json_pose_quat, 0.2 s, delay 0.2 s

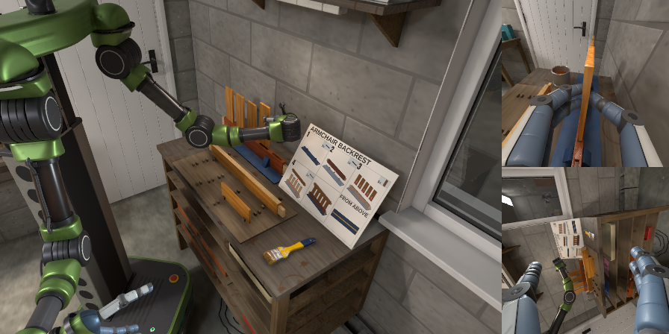R 402 -459 218, 65 67 -35, -29 -21 -93, 126, tips 0 -75 146, 12 74 147, -12 74 147. L 572 465 236, -70 65 -29, 68 73 0, 3, tips 0 11 144, 12 -9 146, -12 -10 146. Base. Camera 712 -810 901, -14 80 -59, 99 17 0
{"right": {"position": [0.402, -0.459, 0.218], "rotation": [0.534, -0.753, 0.332, -0.195], "gripper": 0.126, "thumb": [0.000, -0.075, 0.146], "index": [0.012, 0.074, 0.147], "middle": [-0.012, 0.074, 0.147]}, "left": {"position": [0.572, 0.465, 0.236], "rotation": [0.553, -0.295, -0.748, -0.218], "gripper": 0.003, "thumb": [0.000, 0.011, 0.144], "index": [0.012, -0.009, 0.146], "middle": [-0.012, -0.010, 0.146]}, "base": [0.000, 0.000, 0.000]}

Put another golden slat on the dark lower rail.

{"right": {"position": [0.403, -0.459, 0.218]}, "left": {"position": [0.573, 0.466, 0.231], "rotation": [0.552, -0.295, -0.749, -0.218], "gripper": 0.000, "thumb": [0.000, -0.009, 0.134], "index": [0.012, 0.009, 0.137], "middle": [-0.012, 0.006, 0.138]}}
